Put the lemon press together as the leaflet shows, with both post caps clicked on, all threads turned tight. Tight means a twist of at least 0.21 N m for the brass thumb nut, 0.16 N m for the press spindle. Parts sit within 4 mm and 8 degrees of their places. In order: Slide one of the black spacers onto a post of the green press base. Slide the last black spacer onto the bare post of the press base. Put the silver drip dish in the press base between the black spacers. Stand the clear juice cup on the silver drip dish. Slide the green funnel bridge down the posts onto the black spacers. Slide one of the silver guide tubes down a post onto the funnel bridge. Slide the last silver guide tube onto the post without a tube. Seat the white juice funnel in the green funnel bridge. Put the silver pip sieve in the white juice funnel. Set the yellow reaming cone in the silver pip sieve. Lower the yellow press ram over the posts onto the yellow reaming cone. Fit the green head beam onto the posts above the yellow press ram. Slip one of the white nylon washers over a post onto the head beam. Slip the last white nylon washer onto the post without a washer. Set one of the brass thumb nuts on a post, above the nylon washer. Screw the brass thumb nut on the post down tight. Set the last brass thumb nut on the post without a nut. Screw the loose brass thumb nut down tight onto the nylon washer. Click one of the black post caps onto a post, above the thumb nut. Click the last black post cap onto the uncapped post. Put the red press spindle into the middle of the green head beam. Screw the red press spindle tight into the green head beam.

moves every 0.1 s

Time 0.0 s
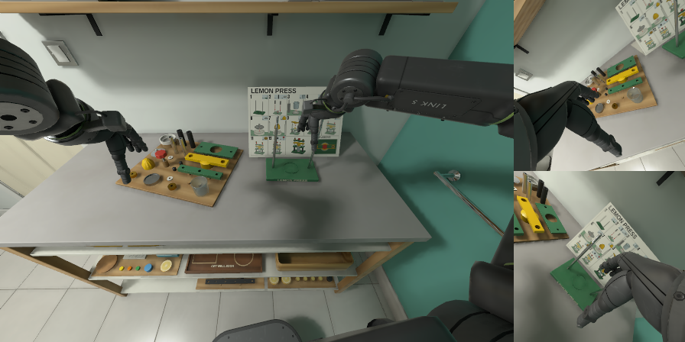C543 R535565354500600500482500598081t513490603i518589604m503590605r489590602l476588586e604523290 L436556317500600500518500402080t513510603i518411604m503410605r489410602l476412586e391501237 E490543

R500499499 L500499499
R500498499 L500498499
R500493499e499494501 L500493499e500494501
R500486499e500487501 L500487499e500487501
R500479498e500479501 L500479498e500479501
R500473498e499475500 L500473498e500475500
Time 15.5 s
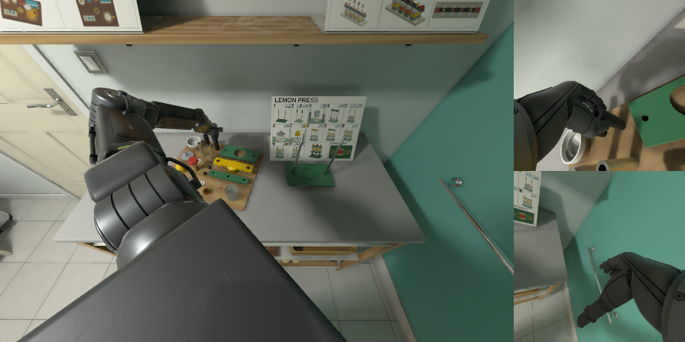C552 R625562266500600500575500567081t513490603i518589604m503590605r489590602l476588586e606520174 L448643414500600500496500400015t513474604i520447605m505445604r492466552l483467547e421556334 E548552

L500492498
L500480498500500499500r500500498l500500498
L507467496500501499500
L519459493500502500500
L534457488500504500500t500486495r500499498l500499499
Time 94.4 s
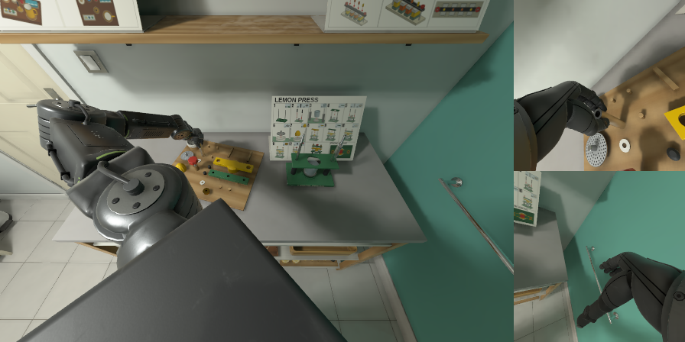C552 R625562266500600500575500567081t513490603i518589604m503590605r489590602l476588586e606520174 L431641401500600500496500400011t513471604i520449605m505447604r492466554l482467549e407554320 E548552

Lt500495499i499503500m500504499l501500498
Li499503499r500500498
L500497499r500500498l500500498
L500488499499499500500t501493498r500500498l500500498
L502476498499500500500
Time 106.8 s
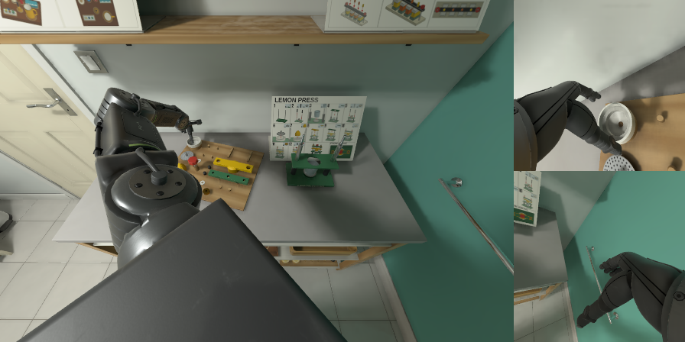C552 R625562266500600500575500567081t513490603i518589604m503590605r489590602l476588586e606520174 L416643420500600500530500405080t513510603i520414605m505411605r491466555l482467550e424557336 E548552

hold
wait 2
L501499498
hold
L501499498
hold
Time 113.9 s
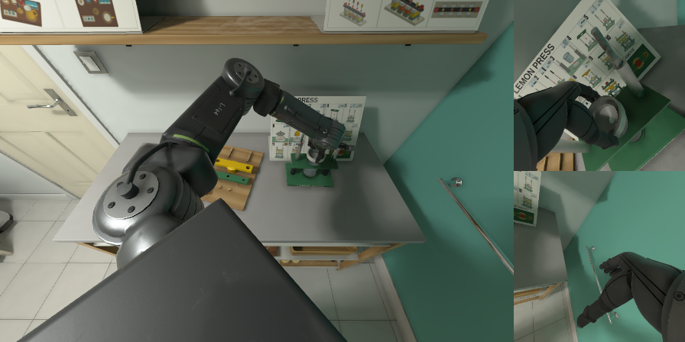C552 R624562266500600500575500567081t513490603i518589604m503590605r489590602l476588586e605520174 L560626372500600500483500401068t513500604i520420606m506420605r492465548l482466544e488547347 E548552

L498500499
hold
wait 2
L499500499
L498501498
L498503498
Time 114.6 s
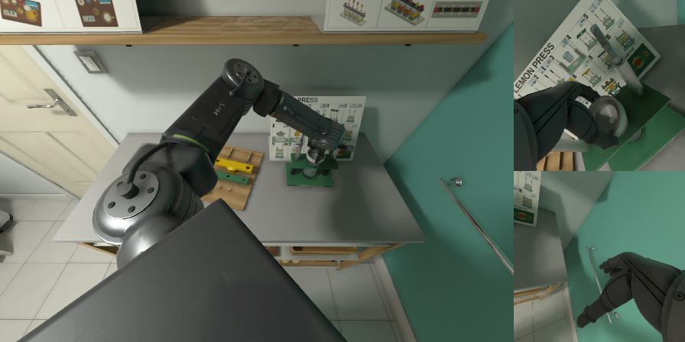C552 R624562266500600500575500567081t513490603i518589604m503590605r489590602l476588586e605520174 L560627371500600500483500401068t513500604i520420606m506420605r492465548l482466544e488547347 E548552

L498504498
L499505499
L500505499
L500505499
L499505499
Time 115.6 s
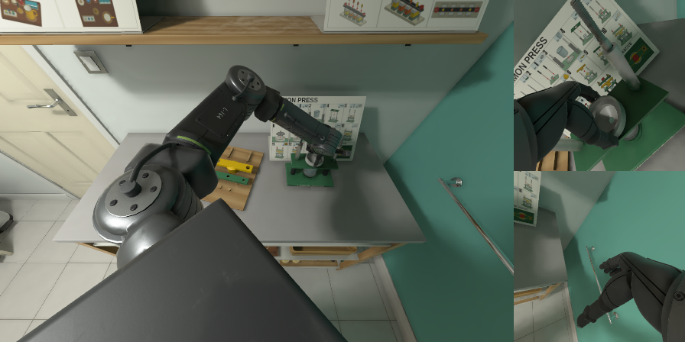C552 R624562266500600500575500567081t513490603i518589604m503590605r489590602l476588586e605520174 L560632371500600500483500401068t513500604i520420606m506420605r492465548l482466544e489550347 E548552

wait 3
Lt500491501i500503501m499505500
L499498499t499500500i500501500m500501500
Lt500501500i500499500m500499500
Lt500501500i500498500m500498500
Lt500501500i500497500m500497500
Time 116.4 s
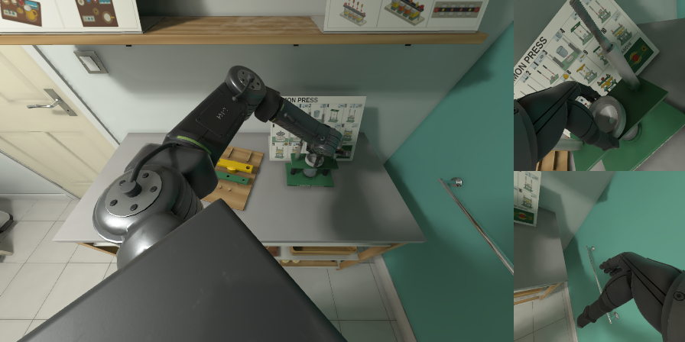C552 R624562266500600500575500567081t513490603i518589604m503590605r489590602l476588586e605520174 L560632371500600500483500401072t513502604i520418606m505418605r492465548l482466544e489551347 E548552

L499496500t500502500i500497500m500497500
Re501501502 L499483500t500507499i500495499m500494500r500500502l500500501e499490500
L498468500i500497499m500496500r500499504l500501504e495480501
L496451502r500501505
L494440504t500494501i500503501m500503500r500501506l501501505
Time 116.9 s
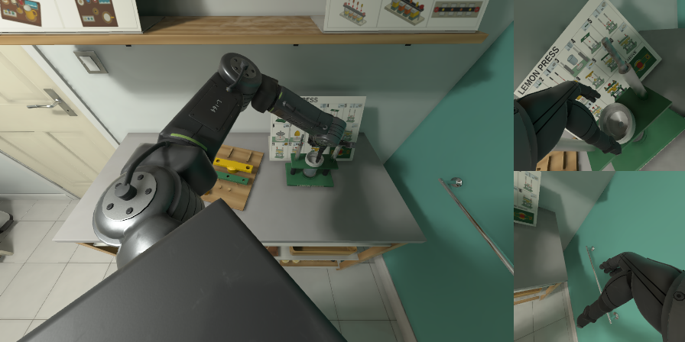C552 R624562266500600500575500567081t513490603i518589604m503590605r489590602l476588586e605521174 L559620372500600500483500401080t513509603i520413605m505413605r492466552l482467547e487545347 E548552

L489435508t500487501i500508501m500508500
L483436513t500485501i500513501m500511500e473472501
L475441519t500487500m500511500e468474500
L467448525t500488500i500508499m500512500
L458459530500501501500t500486500i500508499m500512500
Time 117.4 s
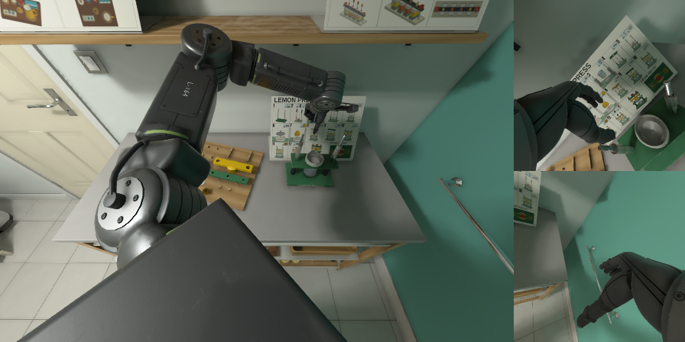C552 R624562266500600500575500567081t513490603i518589604m503590605r489590602l476588586e605521174 L550594379500600500483500402048t513489605i520428606m505429606r492466556l482468550e473533348 E548552

L450471533t500493500i500509500m500512500
L444484533t500496500i500512500m500511500
L441495532t500497500i500505500m500506500e451508496
L439503530500500500500i500506500m500504500e452512494
L439510528t500500499i500502500e454515492
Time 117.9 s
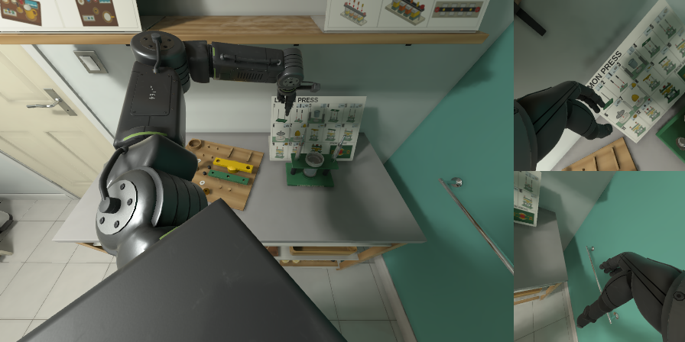C552 R624562266500600500575500567081t513490603i518589604m503590605r489590602l476588586e606521174 L528589393500600500482500402029t513482605i520439605m505441606r492466556l482468550e451535347 E548552

L438515525t500496499i500505499m500504499r500500499
L439518522t500499500i500501500m500500499r499500500
L439521519500501500500t500497500i500502500m500501499r500500499
L438523517t500493499i499503499m500503499r500500498l500499499
L438525514t500500501i500499500m500499501r501500500l500499500
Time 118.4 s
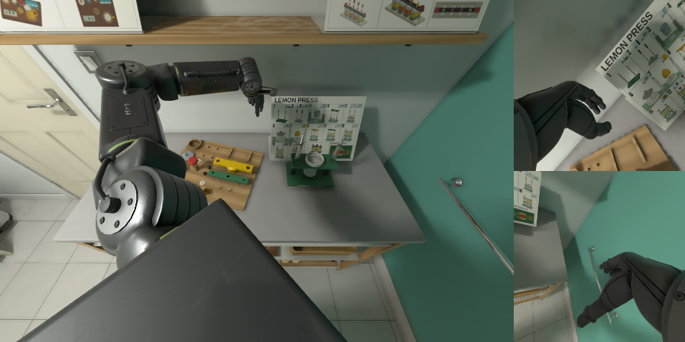C552 R624562266500600500575500567081t513490603i518589604m503590605r489590602l476588586e606521174 L498599404500600499481500402020t513476604i520444605m505444604r492466554l482467549e431545341 E548552

L438525512t500502501i500499500r500500501l500500501
L439526509t500504501
L439528507i500499500m500499500
L439529505
L438529503
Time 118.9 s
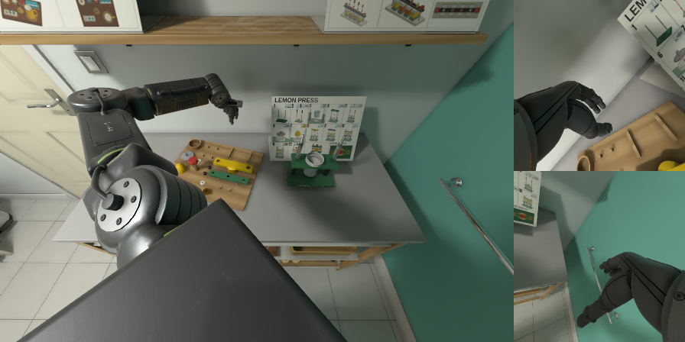C552 R625562266500600500575500567081t513490603i518589604m503590605r489590602l476588586e606521174 L471612408500600499480500402025t513480605i520442605m505442605r492466556l482467550e417553331 E548552

L438529501501501501500
L439529499
L439529496e482513478
L440529494500500500500e484512479
L440529492e486511480
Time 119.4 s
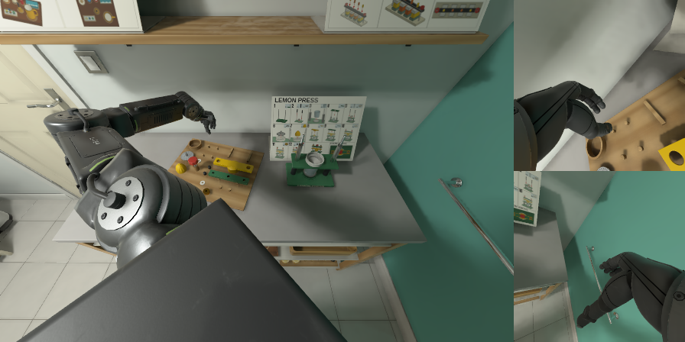C552 R625562266500600500575500567081t513490603i518589604m503590605r489590602l476588586e606521174 L444625408500600500479500402026t513480605i520441605m505442605r492466556l482467550e408559321 E548552

L440530490e488509482
L440529488e489509482
L441529486e491511483
L444528484
L449527483
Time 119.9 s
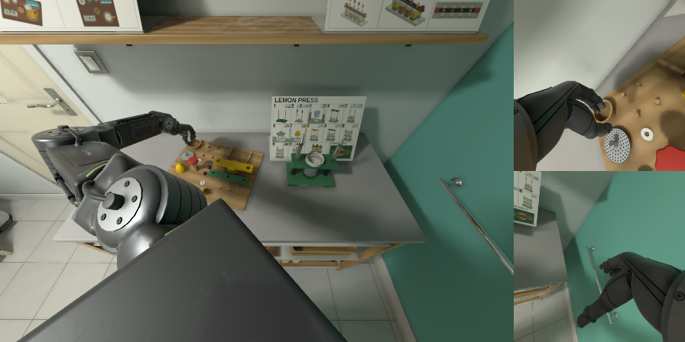C552 R625562266500600500575500567081t513490603i518589604m503590605r489590602l476588586e606521174 L419638402500600500479500402026t513480605i520441605m505442605r492466556l482467550e404564313 E548552

L463524486e498521489
L478520491501501500500
L491513495
hold
hold
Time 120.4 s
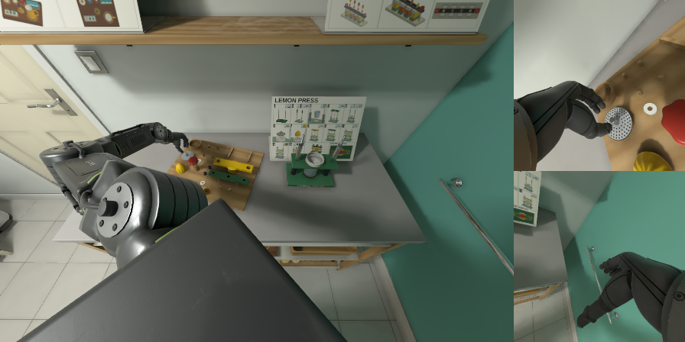C552 R625563266500600500575500567081t513490603i518589604m503590605r489590602l476588586e606521174 L411646399500600500479500402026t513480605i520441605m505442605r492466556l482467550e403571310 E548552

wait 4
L500498499
hold
L500498498
hold
hold
hold
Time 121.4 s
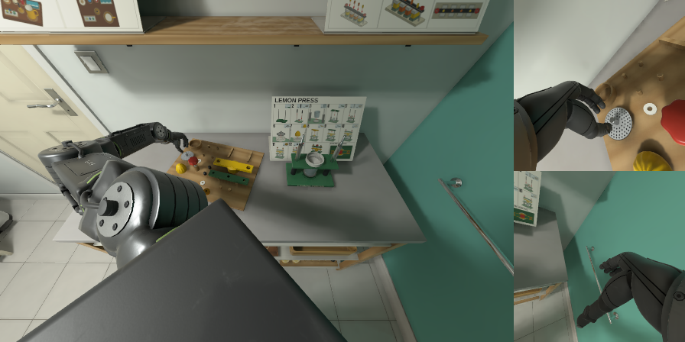C552 R625562266500600500575500567081t513490603i518589604m503590605r489590602l476588586e606521174 L411645399500600500479500402026t513480605i520441605m505442605r492466556l482467550e403570310 E548552

L501504499
L501509498
L501513498
L500515499
L499514499e506517500
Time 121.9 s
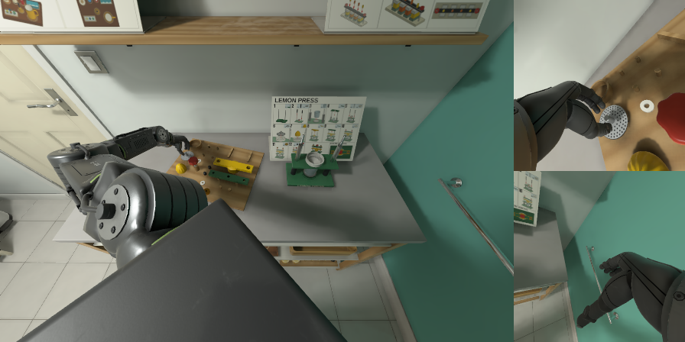C552 R625562266500600500575500567081t513490603i518589604m503590605r489590602l476588586e606521174 L411650399500600500479500402026t513480605i520441605m505442605r492466556l482467550e404573310 E548552

L499513499t500496500i500502500m500503500e507524496
L500510498t500494500i500504500m500505500e506522495
L501507498t500494500i500504500m500505500e505516497
Lt500494500i500504500m500505500e503509499
L500501499t500495500i500504500m500505500
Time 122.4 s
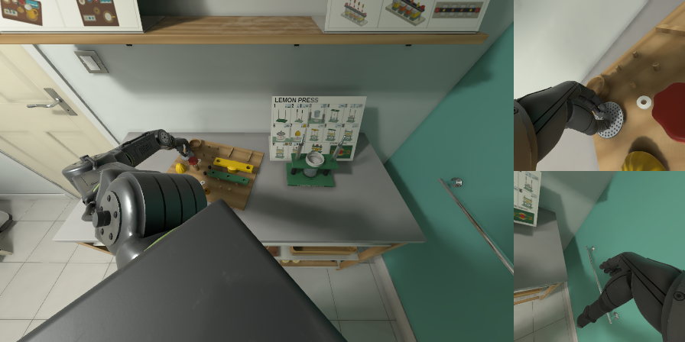C552 R625562266500600500575500567081t513490603i518589604m503590605r489590602l476588586e606521174 L411654399500600500479500402013t513473605i520446605m505448605r492466556l482467550e407580309 E548552

Lt500495500i500504500m500505500
Lt500495500i500504500m500505500
Lt500499500i500505500m500505500
Li500505500m500500499
Li500505500m500500499
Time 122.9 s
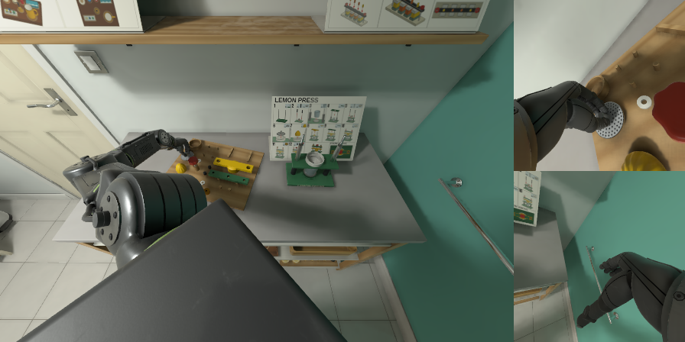C552 R625562266500600500575500567081t513490603i518589604m503590605r489590602l476588586e606521174 L411654399500600500479500402007t513471605i520452606m505451606r492466556l482467550e407581309 E548552

Lt500496499i500501500m500502499
Lt500491498i499501499m500506499r500500499l500500499
Lt501488496i499503498m499507498r500500497l500500498
L500497499l501500498
L501486499l501500498e496496497
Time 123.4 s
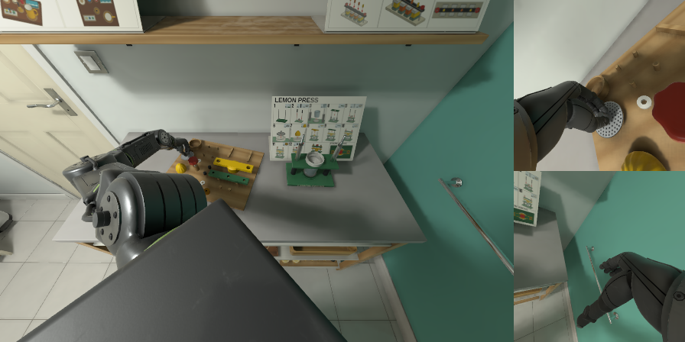C552 R625562266500600500575500567081t513490603i518589604m503590605r489590602l476588586e606521174 L411654399500600500479500402004t513469605i520452605m505452606r492466553l482467549e407580309 E548552

L502472498499500500500t500490497i499504499m500506497r500500498l501500498e491489493
L510458494r500500498e485481489
L520449491500501500500i499505498m500507497r500500498l500500498e483477486
L533449487500502500500t500488496i499506498r500500498l500500498e485479484
L542455483500502500500t500487496r500500498e488483486
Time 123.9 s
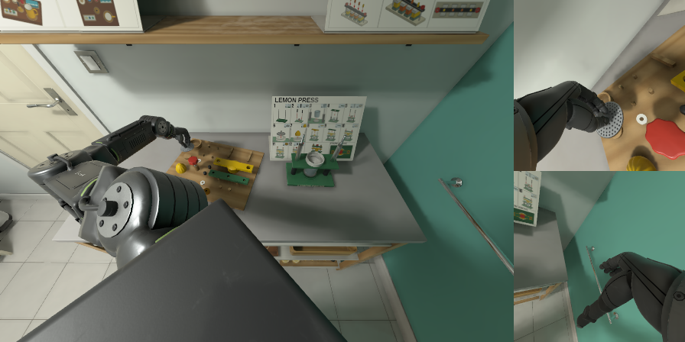C552 R625562266500600500575500567081t513490603i518589604m503590605r489590602l476588586e606521174 L419635396500600500477500403004t513469605i520453605m505452606r492467550l482467546e401573304 E548552

L550463480500502500500t500487495m500507496r500500498l500499498e492489489
L554470479500502500500m500508496r500499498e495494492
L558476477500502500500e498498497
L559480477500502499500e500498502
L560483476500503499500e503500507
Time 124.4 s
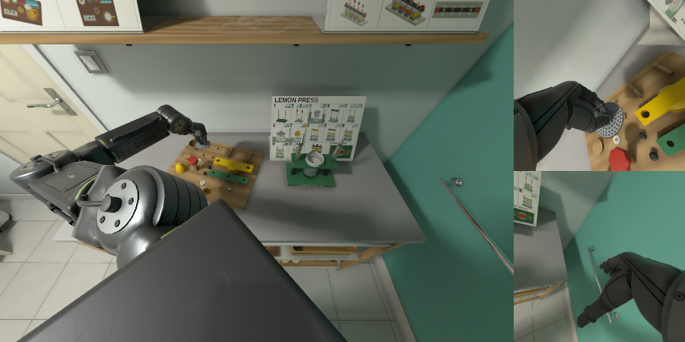C552 R625562266500600500575500567081t513490603i518589604m503590605r489590602l476588586e606521174 L441624388499600500475500403004t513469605i520453605m506452606r492466548l482466544e399570301 E548552

L561485476499503499500r500499499l500499499e505500512
L562487476499503499500e508500518
L562489476499503499500e510497523
L561490476500503499500e512489529
L561491476500503499500r499499499e515476537
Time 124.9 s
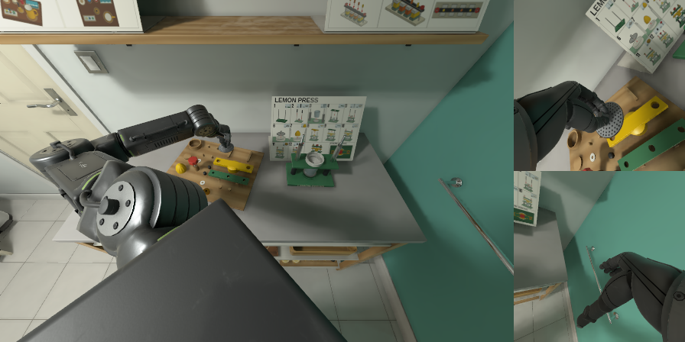C552 R625562266500600500575500567081t513490603i518589604m503590605r489590602l476588586e606521174 L470618377500600500471500404004t513469605i520453605m506452606r492465547l482465543e402569309 E548552

L561492476500503500500e521466545
L561493476e529462550
L562494476500503499500e536466550
L562495476499503499500
L563495476499503499500
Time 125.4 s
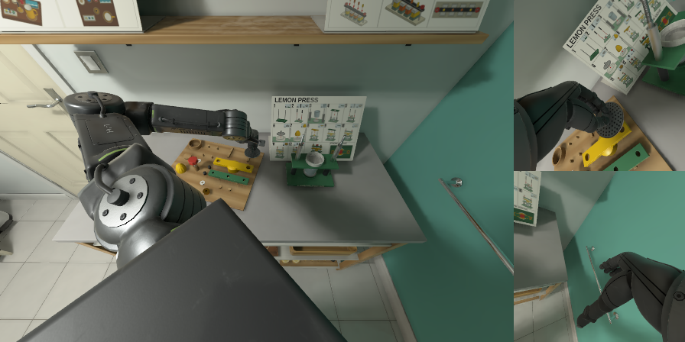C552 R625562266500600500575500567081t513490603i518589604m503590605r489590602l476588586e606521174 L498616367499600500467500406004t513469605i520453605m506452606r491464547l482465543e415554329 E548552

L562494476499503500500
L561493477500503500500
L561493478
L562493479500502499500
L562494479500503499500e571484521
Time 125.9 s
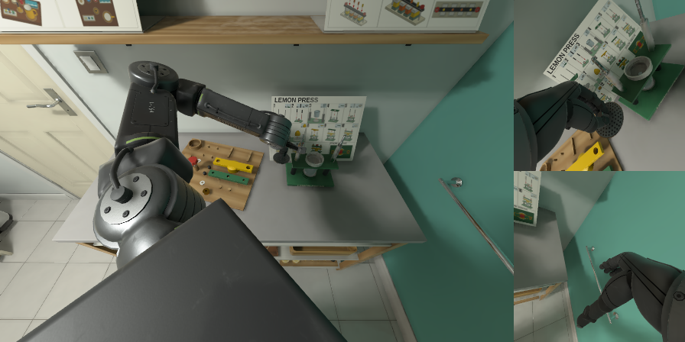C552 R624562266500600500575500567081t513490603i518589604m503590605r489590602l476588586e606521174 L525614358499600500464499407004t513469605i520453605m506452606r491464547l482465543e442547346 E548552

L562493481500503499500e570483515
L562492483e569484509
L563492489500502500500e568490503
L561494497500502500500e561495499
L550502515500503499500e546501497
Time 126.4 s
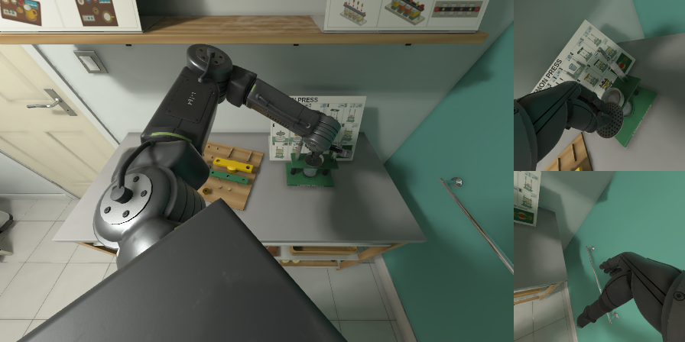C552 R624562266500600500575500567081t513490603i518589604m503590605r489590602l476588586e605521174 L550611353499600500461499408004t513469605i520453605m506452606r491464547l482465543e472541350 E548552

L535512533e528510498
L519521543e513519500
L507526543501501499500e508520500
L500526533501501499500
L498522520
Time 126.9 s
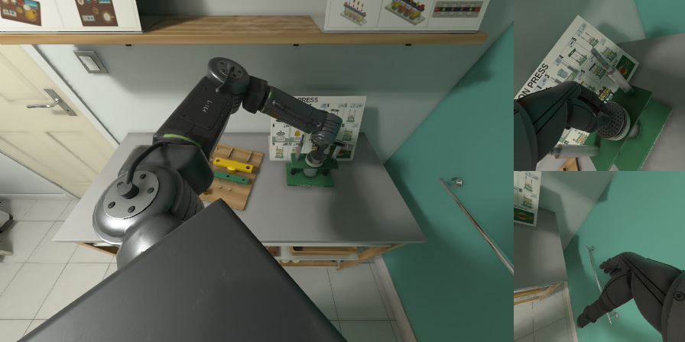C552 R624562266500600500575500567081t513490603i518589604m503590605r489590602l476588586e606521174 L561621369499600499459499409004t513469605i520453605m506452606r491464547l482465543e480547349 E548552

L498513510
L498506504
Lt499488496i498506497
hold
hold
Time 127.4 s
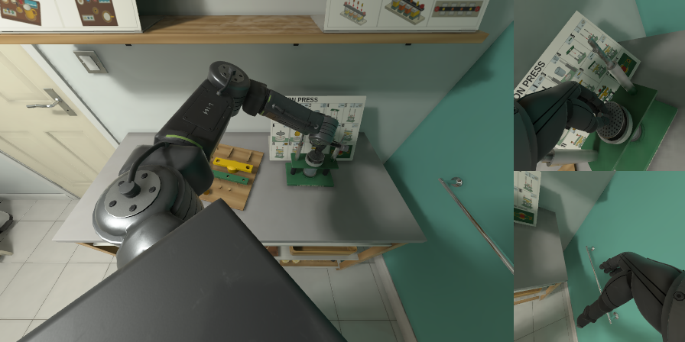C552 R624562266500600500575500567081t513490603i518589604m503590605r489590602l476588586e605521174 L561623371500600500459500409004t513469605i520453605m506452606r491464547l482465543e481549349 E548552

hold
hold
hold
L498500499
hold
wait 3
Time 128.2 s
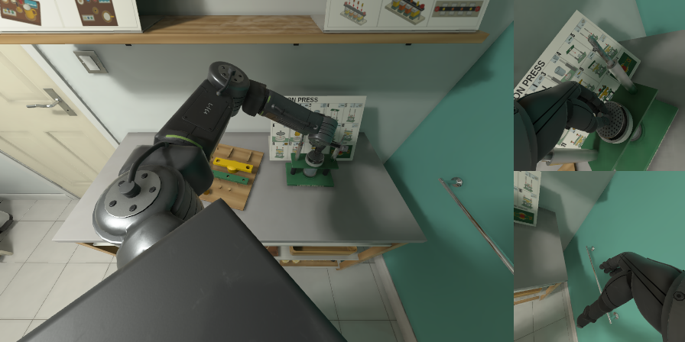C552 R624562266500600500575500567081t513490603i518589604m503590605r489590602l476588586e605521174 L560624371500600500459500409004t513469605i520453604m506452606r491464547l482465543e480549349 E548552

L499500499501500501500
L499501499503500502500
L499502499503500502500
L499504499
L499505499
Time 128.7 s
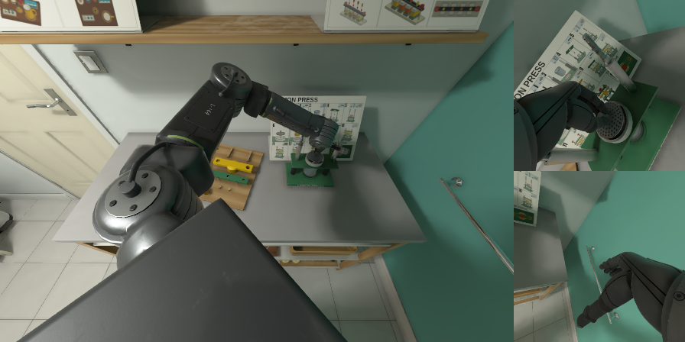C552 R624562266500600500575500567081t513490603i518589604m503590605r489590602l476588586e605521174 L560625371498600503459501409004t512469605i520453604m506452606r491464547l482465543e481549349 E548552

L499505499
L499505499
L499505499
L499505499
L499505500
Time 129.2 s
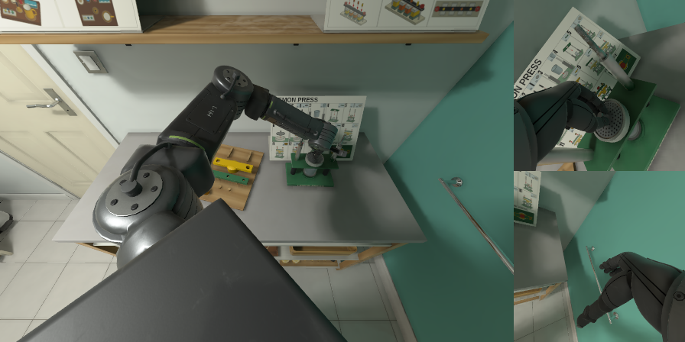C552 R624562266500600500575500567081t513490603i518589604m503590605r489590602l476588586e605521174 L560628371498600503459501409004t512469605i520453604m506452606r491464547l482465543e482551349 E548552

L499505500
L499505499t501487496i499505499
hold
hold
hold
L499499499t501490497i499504498m499507497
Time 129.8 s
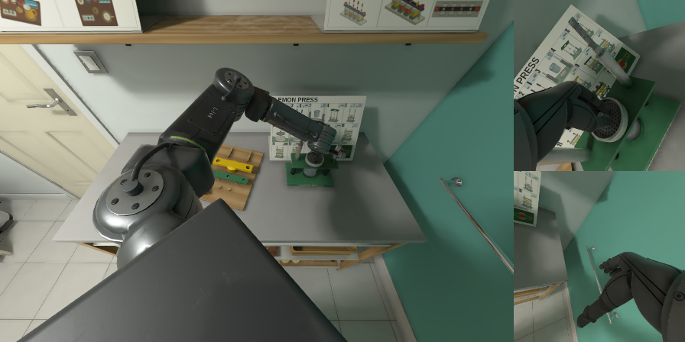C552 R624562266500600500575500567081t513490603i518589604m503590605r489590602l476588586e605521174 L560629371498600503459502409004t513469605i520453605m506452606r491464547l482465543e482552349 E548552

Lt500496499i500502499m500503499
L499498500t500501500i500499500m500499500
Lt500501500i500499500
Lt500502500i500498500m500498500
L499497499t500502500i500497500m500498500
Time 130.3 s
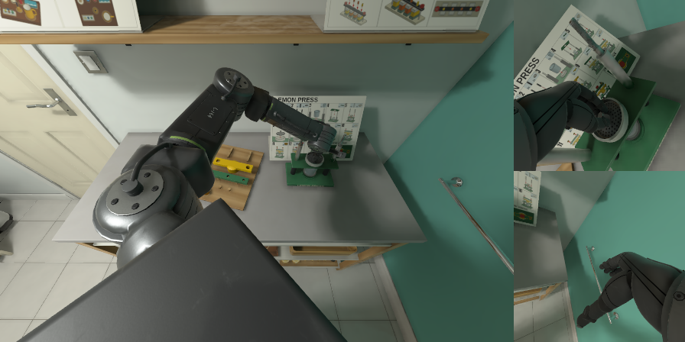C552 R624562266500600500575500567081t513490603i518589604m503590605r489590602l476588586e605521174 L560629371498600503459501409008t513472605i520452605m505451606r491464547l482465543e482552348 E548552

L499484499t500505499i500495500m500495499r500500501l500500501
Re501500502 L499468499t500506499i500493500m500493499r500501503e495483501
L497451501r501503504l500502504e491473501
L493441503t500501500i500498500m500499500r500501505l500501503
L487436506t500505500i500495500m500496500l501502503
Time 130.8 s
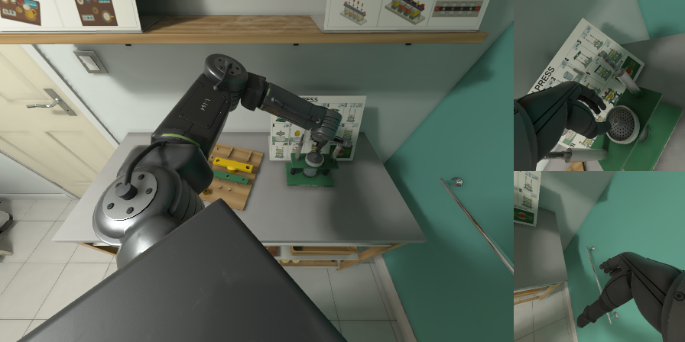C552 R624562266500600500575500567081t513490603i518589604m503590605r489590602l476588586e605521174 L559614371498600503459502409021t513477604i520444605m505444605r492466551l481467546e478544349 E548552

L480436510t500510500i500490500m500490500r500501503l501501502
L470441514t500515500i500485500m500485500r500500502l501501502
L461449518499499500500t500517500i500483500m500483500r500500502
L451460521t500512500m500489500l500500501e453491497
L444471522i500494500r500500501l500500501e448496494
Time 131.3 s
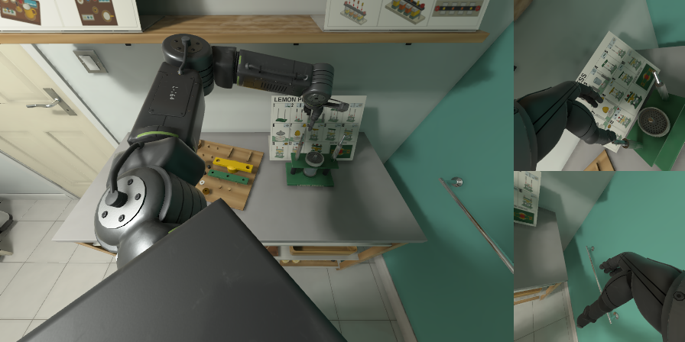C552 R624562266500600500575500567081t513490603i518589604m503590605r489590602l476588586e605521174 L546590378499600502459502409057t513495605i520425605m506426605r492466554l482468549e461536349 E548552

L438484521r500500501e444503491
L436495520l500499501
L435503518
L434509517
L435514514499499500500
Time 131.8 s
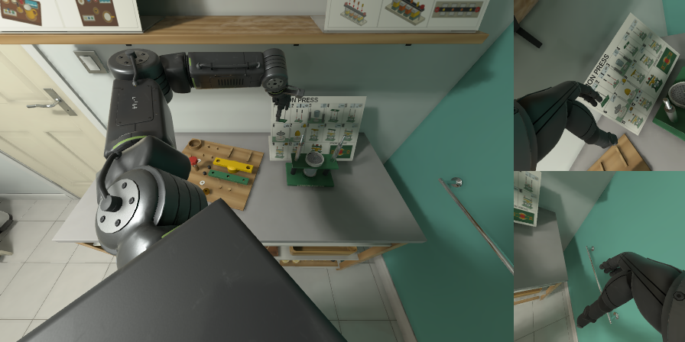C552 R624562266500600500575500567081t513490603i518589604m503590605r489590602l476588586e606521174 L522588386499600502459501409061t513498604i520424605m506424605r492466555l482467550e436542343 E548552

L435517511
L436520509
L437522507
L437525505
L438526503
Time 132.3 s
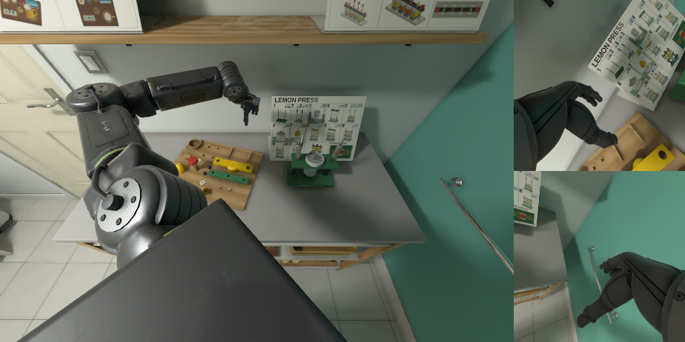C552 R624562266500600500575500567081t513490603i518589604m503590605r489590602l476588586e606521174 L493596391499600501460501408061t513498604i520424605m506424605r492466555l482467550e416553330 E548552

L438527501500499500500e469522465
L439528499e472521464
L440530497e476519465
L440530496e479514466
L440531494e482513467
